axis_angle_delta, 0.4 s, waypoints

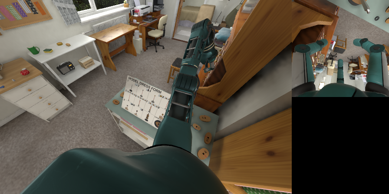R 725 35 1157, 40 4 -92, 14 99 10, 78, tips 0 -47 153, 41 24 152, -41 24 152. Base. Head 32 52. Camera 94 40 1532, 52 32 -79, 53 -85 0

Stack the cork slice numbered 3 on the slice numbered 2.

position: -4.3 -13.6 -8.2; rotation: -0.69 0.70 0.18 21.6; gripper: 7.8; thumb: 0.0 0.0 0.0; index: 0.0 0.0 0.0; middle: 0.0 0.0 0.0
head: -0.1 0.0
